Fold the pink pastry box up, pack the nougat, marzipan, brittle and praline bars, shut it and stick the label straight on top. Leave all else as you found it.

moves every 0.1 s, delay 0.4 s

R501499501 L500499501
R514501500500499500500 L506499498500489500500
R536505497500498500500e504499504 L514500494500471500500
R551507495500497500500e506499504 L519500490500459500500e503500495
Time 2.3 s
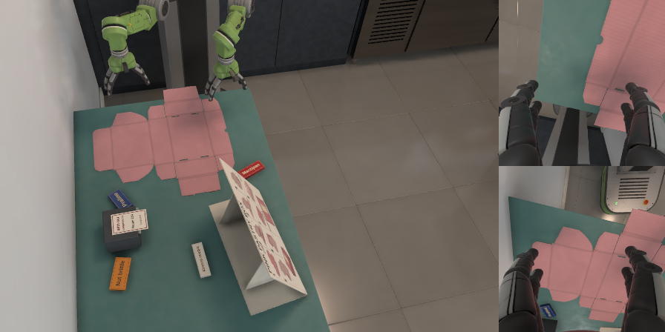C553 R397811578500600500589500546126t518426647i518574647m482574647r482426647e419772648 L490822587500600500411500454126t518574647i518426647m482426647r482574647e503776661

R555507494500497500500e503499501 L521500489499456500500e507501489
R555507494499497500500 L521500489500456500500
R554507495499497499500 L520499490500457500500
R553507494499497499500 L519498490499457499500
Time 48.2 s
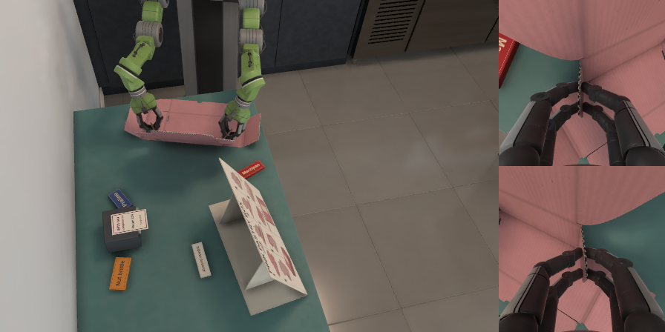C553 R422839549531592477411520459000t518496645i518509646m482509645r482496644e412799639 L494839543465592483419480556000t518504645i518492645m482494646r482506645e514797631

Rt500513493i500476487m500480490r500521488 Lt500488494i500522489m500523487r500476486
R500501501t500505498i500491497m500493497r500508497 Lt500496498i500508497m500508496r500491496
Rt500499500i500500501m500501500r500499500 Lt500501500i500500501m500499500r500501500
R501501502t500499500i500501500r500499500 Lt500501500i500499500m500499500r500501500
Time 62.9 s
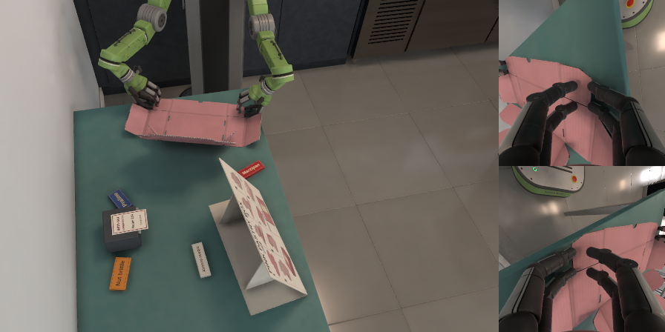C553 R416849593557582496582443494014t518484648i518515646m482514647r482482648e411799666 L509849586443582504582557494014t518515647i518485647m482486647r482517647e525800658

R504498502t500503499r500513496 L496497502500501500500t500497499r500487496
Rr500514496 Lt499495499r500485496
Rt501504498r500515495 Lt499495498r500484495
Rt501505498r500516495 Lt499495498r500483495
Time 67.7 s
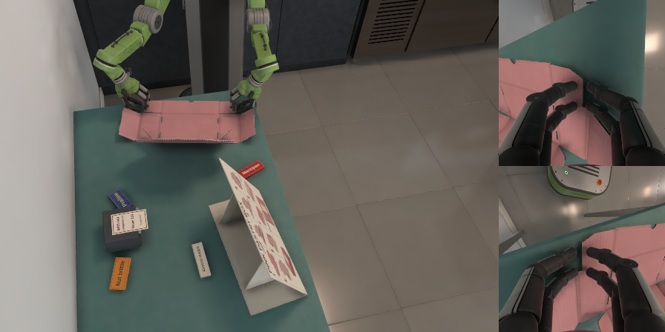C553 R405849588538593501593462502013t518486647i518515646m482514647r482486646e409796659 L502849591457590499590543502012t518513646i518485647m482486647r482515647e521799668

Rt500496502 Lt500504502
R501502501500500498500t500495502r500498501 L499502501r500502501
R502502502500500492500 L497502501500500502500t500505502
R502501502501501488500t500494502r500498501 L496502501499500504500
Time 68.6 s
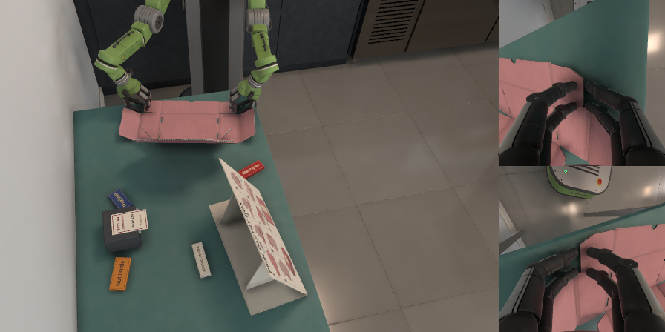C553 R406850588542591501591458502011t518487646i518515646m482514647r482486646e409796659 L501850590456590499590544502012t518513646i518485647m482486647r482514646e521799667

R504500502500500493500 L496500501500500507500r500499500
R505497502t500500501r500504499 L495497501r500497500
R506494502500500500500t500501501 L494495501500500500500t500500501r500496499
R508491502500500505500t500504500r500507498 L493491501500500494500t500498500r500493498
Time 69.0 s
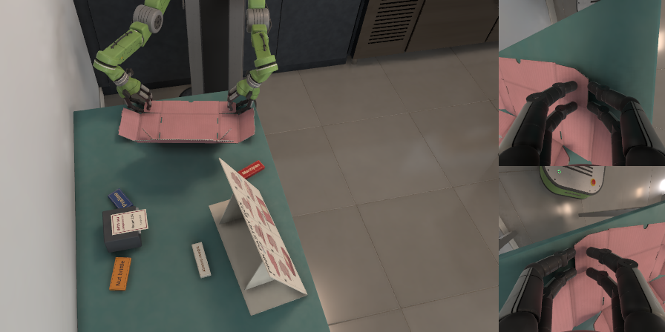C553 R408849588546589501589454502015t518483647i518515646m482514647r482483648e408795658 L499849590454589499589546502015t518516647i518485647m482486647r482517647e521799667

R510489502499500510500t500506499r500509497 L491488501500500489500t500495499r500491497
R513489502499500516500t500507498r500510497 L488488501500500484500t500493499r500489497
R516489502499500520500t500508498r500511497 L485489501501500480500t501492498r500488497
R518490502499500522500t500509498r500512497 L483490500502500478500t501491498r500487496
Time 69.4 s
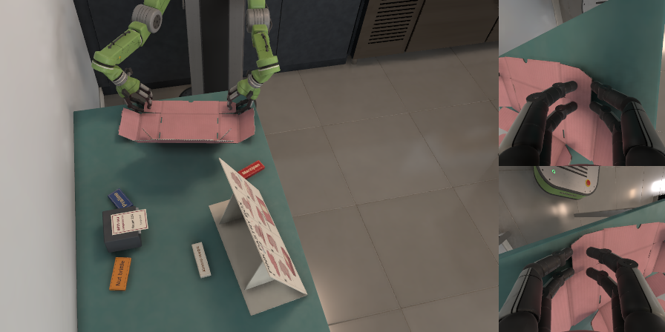C553 R408847588549587501587451502019t518479649i518515646m482514647r482479648e408795659 L499848590451587499587549502020t518521649i518485647m482486647r482521649e521798667

R519493502499500523500t500509497r500513496 L482491500501500477500t501490497r500486496
R519495502499500522500t500510497r500513496 L481493500501500478500t500490497r500486495
R517496502499500518500t500510497r500513496 L483494500501500481500t500490496r500486495
R506493501t500509497r500512496 L494491501501500492500t500490497r500487496
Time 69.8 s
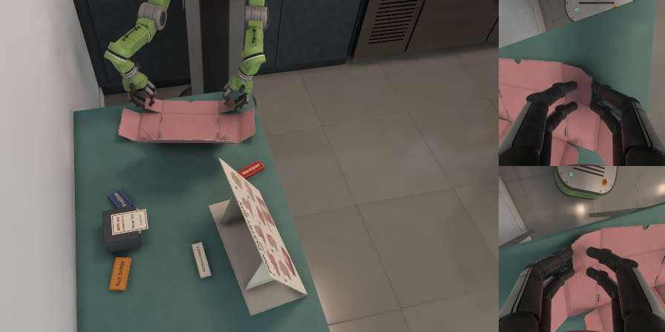C553 R411842588526597501597474502018t518480648i518515646m482514647r482480648e414794662 L496843591474596499596526502019t518521649i518485647m482486647r482521648e518795667

R491486500500500495500e495496497 L509485501500500505500t500499500
R481494501501500479500t500497501r500498501 L520494503499500521500t500504501r500498499
R477507501502500465500t500495502r500493503 L524507504498501534500r500499500
R476515500502500459500t500495502r500492503 L525516503498500541500t499504501r500501500
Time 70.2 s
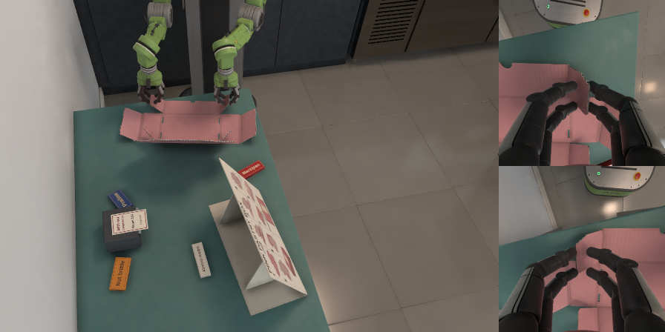C553 R416839589493600500600507502011t518488646i518515646m482514647r482489646e421794663 L491839590507600500600493502011t519512646i518485647m482486647r482511645e512791661

R478520499502500459500t500497501 L522520501498500541500r500502501
R484525499502500464500 L514525500498500536500i500501499r500504501
R493525499501500471500 L506526500498500529500r500505502
R508515501500501481500r500499500 L493516500498499519500r500505502
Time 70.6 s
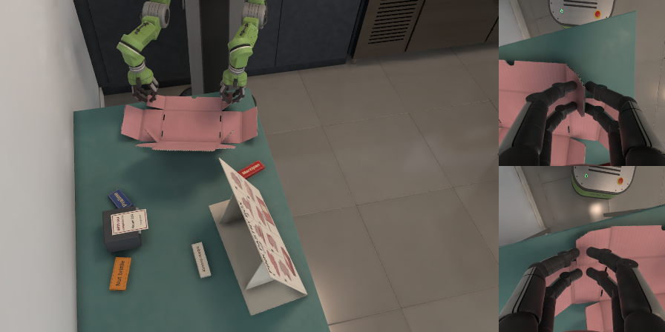C553 R411838589520598501598480502010t518489646i518515646m482514647r482491645e415792662 L497837591480598500598520502012t519513646i518485647m482485647r482507644e518792666

R518504503499501490500 L483504501499499510500
R519497507498502498500 L483498505498498502500
R514495508498503503500m500501500 L487495507497497497500r500501500
R511495508497503505500 L489494507497497495500
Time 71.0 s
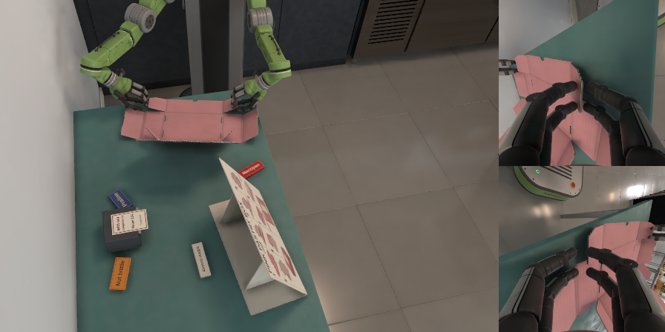C553 R405847588568573502573432502013t518486647i518515646m482514647r482487646e401791653 L501847590432573499573568501013t518514647i518486646m482485647r482511645e524798665

R509495507497503504500 L490495506498497496500
R505497504498502502500 L495497503499498498500
R502499501 L499499501499499499500
hold
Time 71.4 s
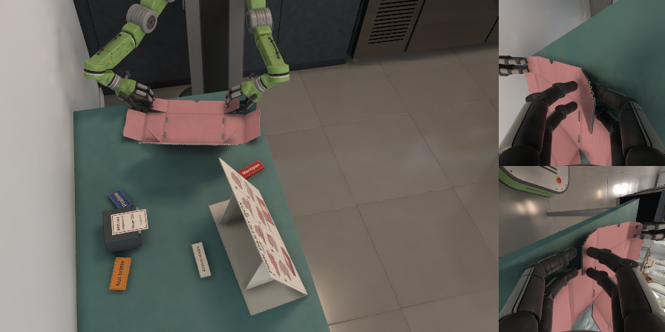C553 R412847590572569499569428501013t518486647i518515646m482514647r482486646e404794658 L495847592428569495569573501013t518514647i518486646m482485647r482514647e522799669

hold
hold
hold
R501499502 L500499502
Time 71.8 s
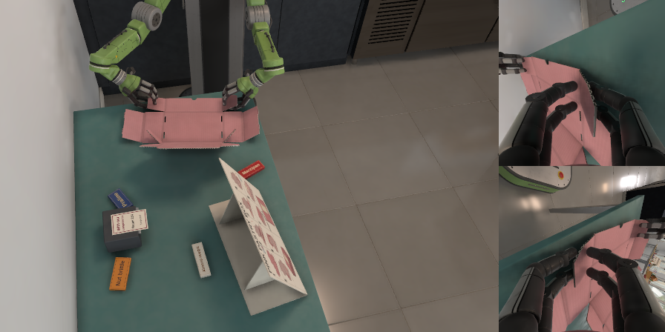C553 R415846591570572494572430501013t518486647i518515646m482514647r482486646e407795663 L492846593431572491572570502013t518514647i518486646m482485647r482515647e521799674

R501499502 L500500502
R500499502 L500500502
hold
hold
hold
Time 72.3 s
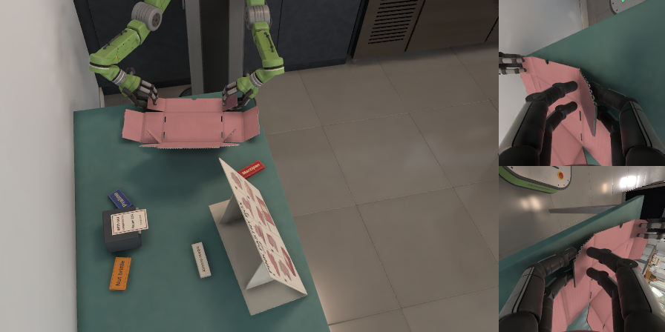C553 R415846591570572495572430501013t518486647i518515646m482514647r482486646e407795663 L492846593431572491572570502013t518514647i518486646m482485647r482515647e521799674

R501500501 L504498502
R502500501 L508496503
R503500501 L509496503
R502500501 L508497503
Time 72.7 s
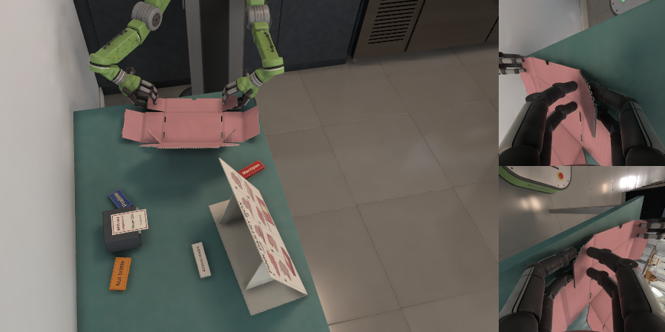C553 R415846591570572495572430501013t518486647i518515646m482514647r482486646e407795663 L492846593431572491572570502013t518514647i518486646m482485647r482515647e521799674

R501500501 L505498503
hold
L500499501
hold
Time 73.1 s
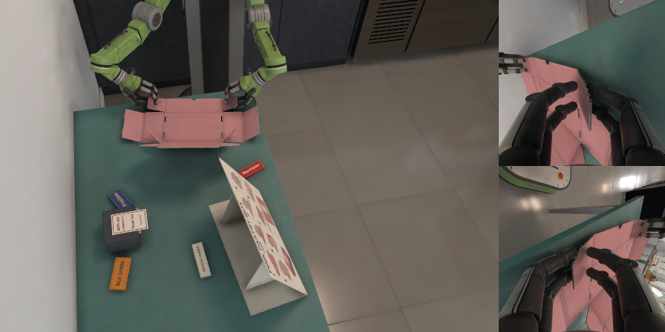C553 R415846591570572495572430501013t518486647i518515646m482514647r482486646e407795663 L495845594431572491572570502013t518514647i518486646m482485647r482515647e521799675

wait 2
Rt500506500i500496500m500495500r500505500 Lt500495500i500504501m500505500r500495500
hold
Rt500506500i500495500m500495500r500505500 Lt500495500i500504500m500505500r500495500
Rt500506500i500495500m500495500r500505500 Lt500495500i500506500m500506500r500494500
Ri500500499m500495500r500501500 Lt500495500i500506500m500505500r500494500
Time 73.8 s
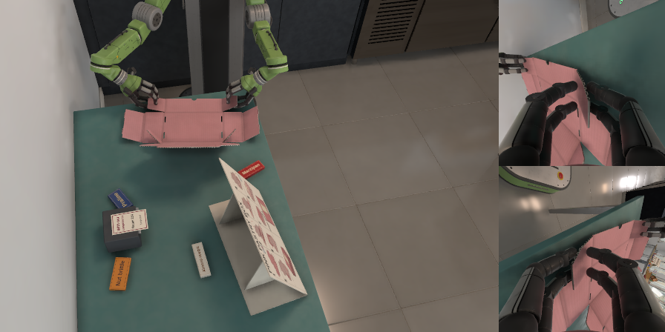C553 R415846591570572495572430501013t518486647i518515646m482514647r482486646e407795663 L496844594431572491572570502013t518514647i518486646m482486647r482514647e521799675

Rt500501500i500500499m500495500 Lt500499499i500502499m500501499r500498499
Rt500508495i500487494m500488494r500513494 Lt500492496i500513493m500512494r500487493
Rt500517490i500476488m500477486r500525487 Lt500485491i500524485m500523486r500476485
Rt500523486i500468482m500469479r500532480 Lt500480488i500532480m500530481r500469480
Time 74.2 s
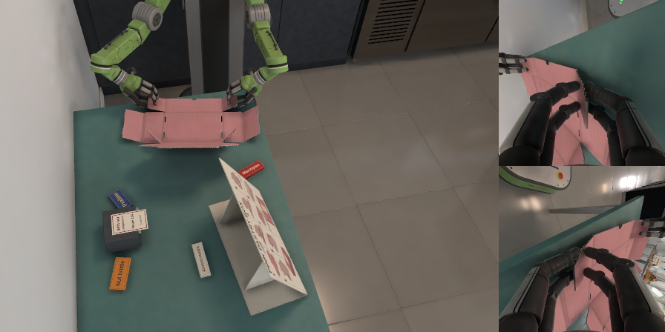C553 R415846591570572495572430501002t518493647i518511647m482509647r482490647e407795663 L496844594431572491572570502002t518508647i518490647m482492647r482510647e521799675

Ri500470483m500470481
Rr500529482 Li500530482m500528483r500470482
hold
R500500501 L502500501500500500500
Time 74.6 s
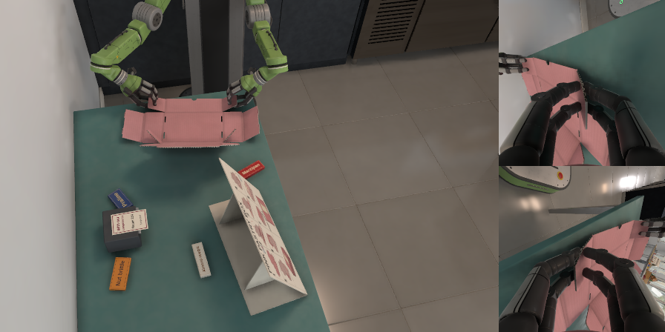C553 R416846591570571495571430501000t518495646i518509645m482507646r482492646e407795663 L496844594431572491572570502000t518505646i518492646m482494645r482507646e521799675

R501500500500500500500 L502501502500499501500r500471482
R502500500500499499500 L502502502
L501503502500499501500
R502500501500499499500 L501503502500499502500
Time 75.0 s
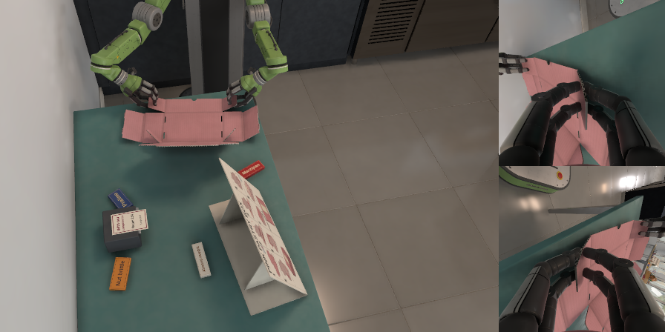C553 R416846591570571494571430501000t518495646i518509645m482507646r482493646e407795663 L496844594431571491572570502000t518505645i518492646m482494645r482507646e521799675

R503500501500499499500 L501503503500499502500
R506499503500501499500 L504502501500499501500
R510499505499506500500 L508500497499499500500
R513499507498510500500t500521488m500470481r500527484 L512498493498499500500
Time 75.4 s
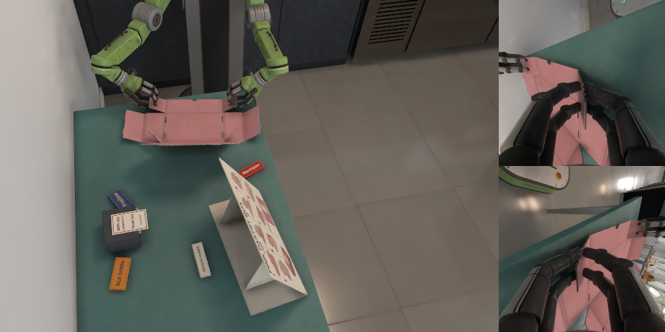C553 R417846591571570495570429502000t518495646i518508645m482507646r482493646e407795663 L496846595429570490570571503000t518505645i518492646m482494645r482507646e521799675

R514498508498512500500 L513498492498499500500
R514498508498512500500 L513498492498499500500
R514498508498512500500 L513498492497499499500i500527483m500530481
R510497504504511498500 L510497492504497500500
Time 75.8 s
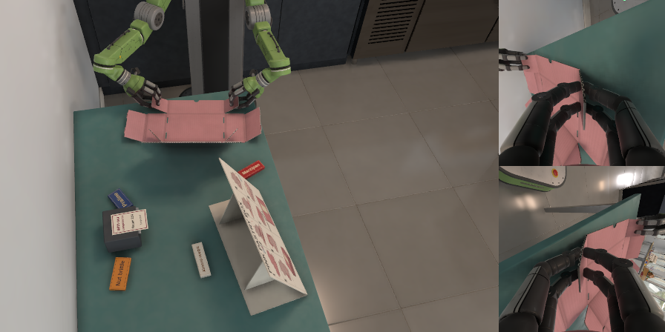C553 R420847592571569491570428499000t518495646i518508645m482507646r482494645e409796665 L498846594429569489569572503000t518506645i518493646m482494646r482507646e521800675

R503495498515510496500i500473484m500468479r500524485 L505495491515494502500t501480489i500526484m500530481r500473483
R498494491524510494500 L502494490524491503500
R497494489529511493500i500475485r500523486 L501494489529489504500i500524486r500476485
R497495489530513493500 L501495489531487504500
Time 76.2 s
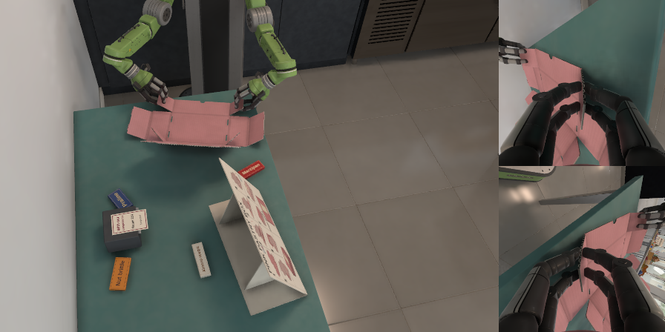C553 R426846595569569478569428489000t518494646i518507645m482509647r482495645e415799677 L504846590429569487569572502000t518507645i518494645m482492646r482505646e523800671

R497497491530515493500i500477487r500521487 L502497491531485504500
R498498493530517494500 L502498493530483503500i500522487m500534479r500479487
R498499493531518494500t501525486i500479488m500465477r500520487 L502499493531482503500e510490476
R497500494530520494500i500481489m500464477e490496481 L502500493531480503500i500520489m500535478r500480487e509499481
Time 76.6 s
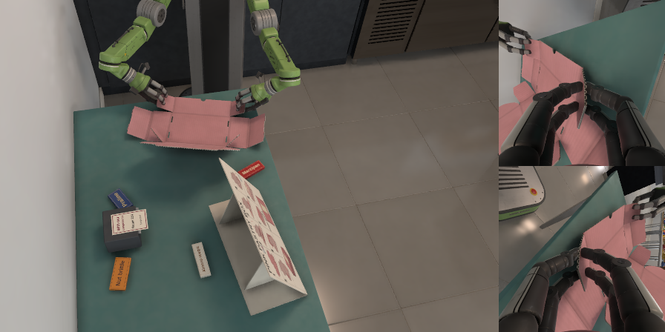C553 R425843592574567494558432455000t518492647i518505644m482511647r482497645e411794668 L505843586426567505564568536000t518508646i518495645m482490647r482503645e527794658

R497502495529521495500 L502501495529479503500t501476487i500518490
R498502496528522496500i500482491m500462475r500520488 L502502496528478502500i500518491m500536476
R498500496528523497500 L502500496528477500500m500538475
R499501497528524499500 L501501496528476499500
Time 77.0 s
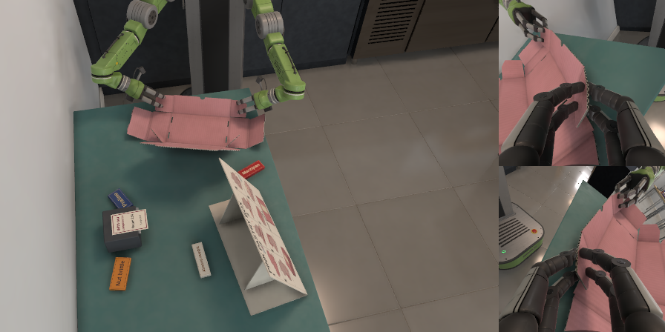C553 R424842588582557505537455419000t517491647i518503643m482511648r482497645e405786654 L506842582420558517549545575000t518510646i518497643m482489648r482503645e532786644

R499501496528524500500m500464476r500522486e501497505 L500501496527476497500e496523515
R500501495529522503500m500466476r499524484 L500500495528478495500i500518491m500535476r500476484e494523514
R500501494530519505500 L499500495530481492500m500533477r500474483e496506504
R500502493531517506500m500468478r499526483e502499499 L499501492531483491500e497497496
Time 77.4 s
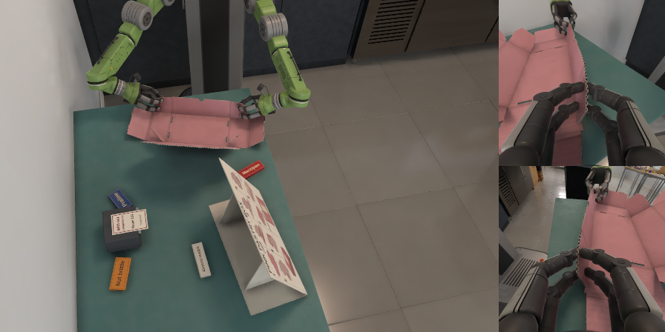C553 R423842586588547501506491401000t518492647i518504643m482509647r482496646e401784649 L506842580413547514521509597000t518509646i518497643m482490647r482504646e535784638

R500503493532516507500 L499501492531483491500e497497494
R500504494532516506500 L498502493530484491500e497498494
R500505495530516506500 L498502494529484491500e497500493
R501504495528515506500i499478489 L498501494528485491500i500522489m500531478r500472482
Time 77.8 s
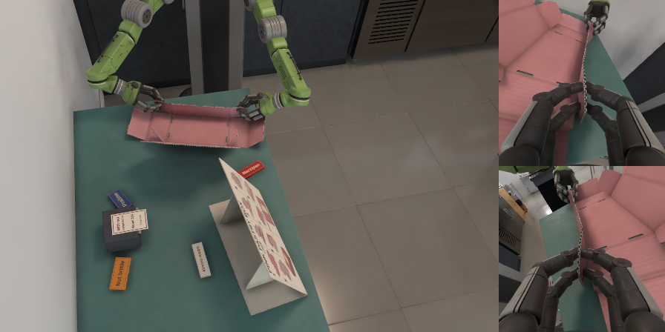C553 R423842583588548495476534409000t518493647i518505643m482506646r482494647e400782650 L506842577413549509490466594000t518508646i518496644m482493647r482506647e535789641

R502502494527514506500 L498501494526485492500
R501501497514504505500 L499500497513496494500
R500500502492487504500 L500499502491514497500i500521489r500474484
R499500506477474503500 L501499505477526499500
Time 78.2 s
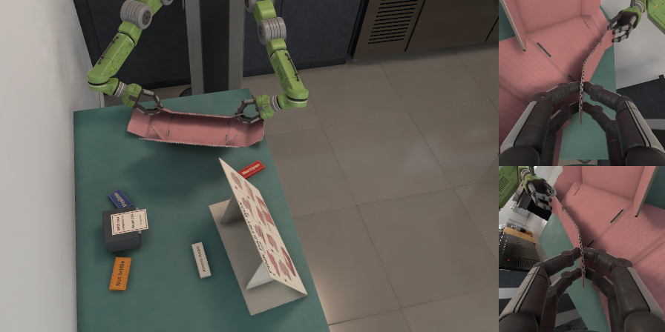C553 R423843580584554498455567441000t518493646i518506645m482507646r482494646e401781646 L505843574417554511464433565000t519506645i518494645m482494646r482506646e534789638

R499499508472469503500 L501497507472531500500
R500497509472469506500i499474486r499528483 L501495508472531497500t500482490i500527487m500532478r500471482
R501495508474471512500t500518490i499470484m499469478r499529482 L500495508473529491500t500485492i500530485r500470481
R502496507476473516500t500515491i499468482m500468477 L498496507475527487500t500487493i500533481m500532477r500470480
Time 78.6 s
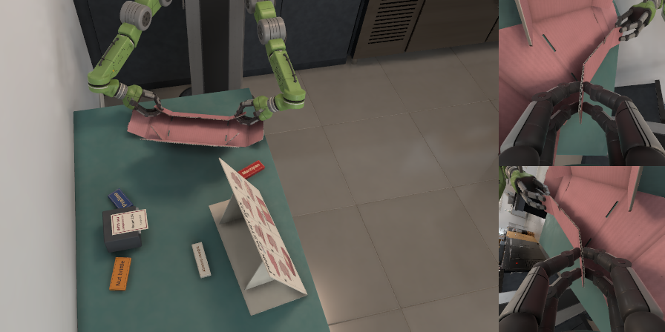C553 R423843579581559505454568443000t518494646i518507645m482506646r482493646e401780643 L505844573422560518463433564000t519505645i518493645m482494646r482506646e534786634

R503496506477474518500t500515492i499469483 L497496506476526484500
R505497504478474520500 L496496504477526482500t499489494i500532482
R506497501479474522500 L495497502478526481500i500531483
R507497498482472519500t499514492i500467481e512506508 L493497498481528483500t499488494i500532482e484515508
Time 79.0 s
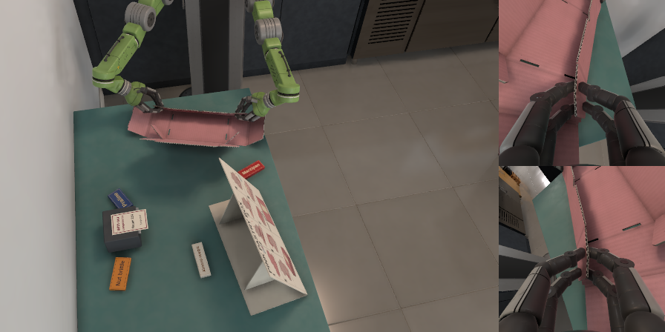C553 R423843582568572511481533408000t519500643i518512647m482506646r482493647e405783645 L506843576434572522495467594000t519500642i518488647m482494646r482507647e530788636

R508497494487467513500t499515491i500471483r500529481 L491497495486533488500t500485492i500528484r500471482
R510497491491462509500t499517490i500474485m500471479 L489497492491538493500i500523488m500528480r500473483e489495485
R512498488494460506500i500477487m500471480 L487496489494540495500t500481490i500520489e489485480
R514498489496459505500 L485497490495540495500e487483481
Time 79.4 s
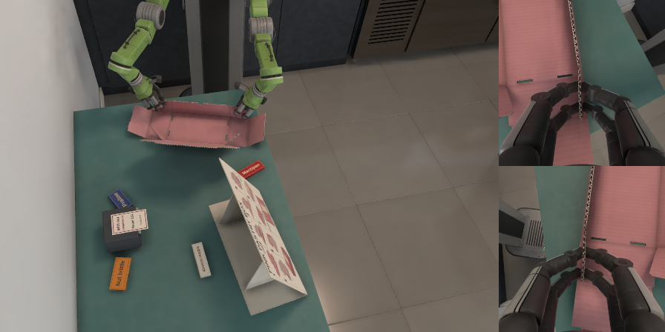C553 R423842583541591506513501401000t519499644i518508645m482505645r482493646e413788654 L505842577461591512528499596000t518504644i518492646m482495645r482506646e524793645

R515499492497459505500 L484498493496541496500e486485484
R517500495497459505500 L482498496497541496500e484486487
R518501499497459505500i500475487m500472482e510502493 L481499499498540496500t500480488i500522488m500528481r500471482e483489491
R519502501498459505500e518499494 L480500501498540495500e482492495
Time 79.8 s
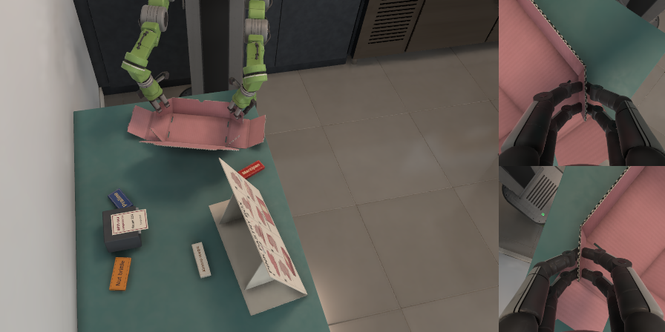C553 R426840578524596513565494424000t519496645i518506644m482504644r482492647e417787649 L502841573479596516576506565000t518506646i518495645m482496644r482506646e519792640

R519502501499459505500e518497496 L480500502498540495500e482497498
R513502502498473503500 L486500502498527498500
R502503504497499499500i500473484 L497500503498501503500
R492503506497521494500 L507500504497479506500
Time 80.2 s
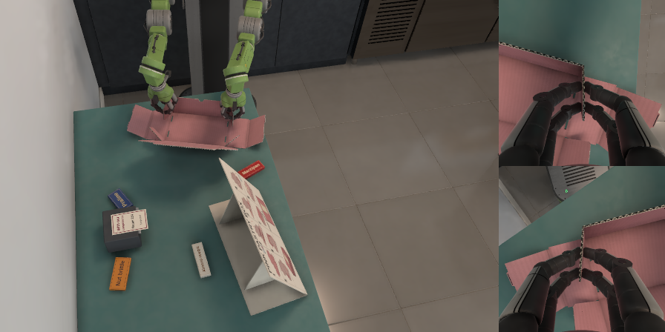C553 R432839576506598518597498477000t519496645i518507645m482504644r482492646e423786642 L496840571497598519600502508000t518507646i518494646m482495644r482507646e512786635

R486503507497533491500 L513501505497466508500
R484504508497539490500 L515501505498460510500
R484504508497541490500 L516502506498459510500
R488503506498533493500 L513501505499468508500
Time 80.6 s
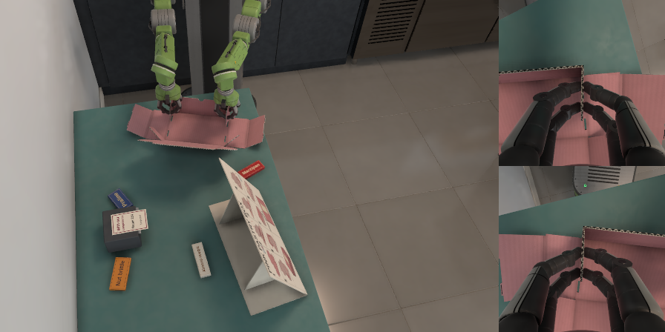C553 R435839576500599516600500500000t519495646i518507645m482505645r482492646e427785642 L493839572502599515599500485000t518507646i518494646m482495645r482507646e508786637

R495503503499517496500 L506500502500483504500
L501500499500494501500t500479488i501524486
hold
hold
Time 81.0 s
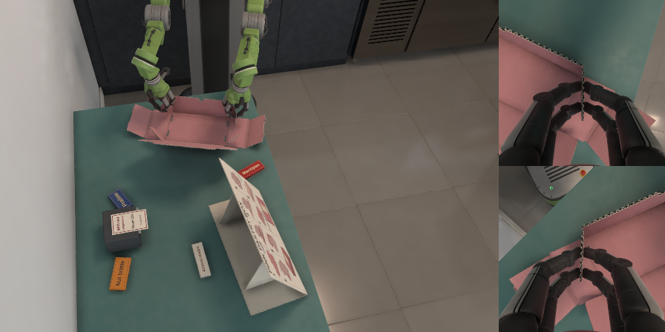C553 R429839578519598505585487449000t519495646i518507645m482505645r482492646e420787650 L499840573483598508592513537000t518506645i518494646m482495645r482507646e516787644

hold
R501501501t500511495i500486494m500485492r500516492 Lt500489495i500513494m500516492r500484492
Rt500501500i500499500m500499500r500501500 Lt500500499i500501500m500501500r500499500
Rt500499500i500501500m500501500r500499500 L499500501t500501500i500499500m500499500r500501500
